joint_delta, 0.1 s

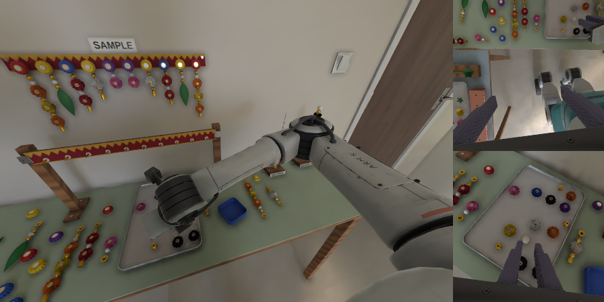R joints 90 22 -97 118 -123 80 -94, 457 -8 82, 48 12 -87, 25 -97 0, 24. L joints 1 129 44 115 -34 104 -132, 260 267 378, 0 0 -100, 0 -100 0, 128. Torso joints 298. Head -26 33. Camera 150 -38 507, 75 -36 -55, -43 -90 0

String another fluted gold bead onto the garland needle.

R480427489448479484497500 E501500
